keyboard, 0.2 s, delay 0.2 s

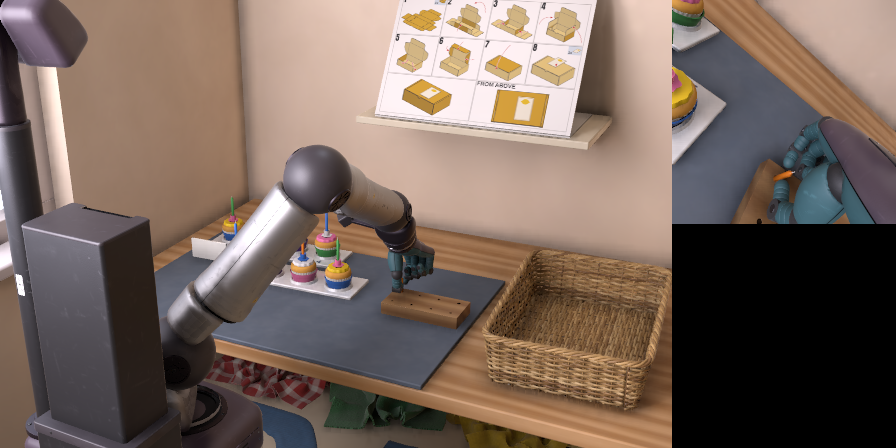R 120 790 1641, 0 100 0, 43 0 90, 6, tips 17 32 106, 18 62 107, 6 44 74, -10 40 66, -22 39 60. Camera 830, -1 37 93, 100 2 0

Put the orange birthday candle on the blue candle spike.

> x5 index 0 -1 0
